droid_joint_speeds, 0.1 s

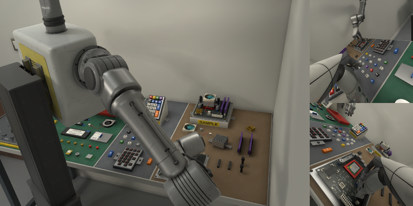R joints -9 66 -47 128 16 -33 24, 354 -280 37, 2 2 -100, 74 68 2, 0, tips 18 40 122, 20 62 123, 7 49 67, -11 47 60. L joints 27 72 -65 139 58 -42 -11, 377 192 134, 0 0 -100, -14 99 0, 104, tips 9 10 133, 25 -112 135, 7 -113 135, -11 -113 131. Torso joints 906. Base. Camera -307 -903 880, 54 67 -51, 75 -66 -7

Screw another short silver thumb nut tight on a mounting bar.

[0.01, 0.01, 0.00, 0.02, 0.02, -0.03, 0.02, 1.00, 0.000, 0.000, 0.000, 0.000, 0.000, 0.000, 0.000, 0.000, 0.000, 0.000, 0.000, 0.000, -0.01, 0.01, 0.00, 0.01, 0.00, 0.01, 0.00, 0.00, 0.000, 0.000, 0.000, 0.000, 0.000, 0.000, 0.000, 0.000, 0.000, 0.000, 0.000, 0.000, -0.001, 0.000, 0.000, 0.00]
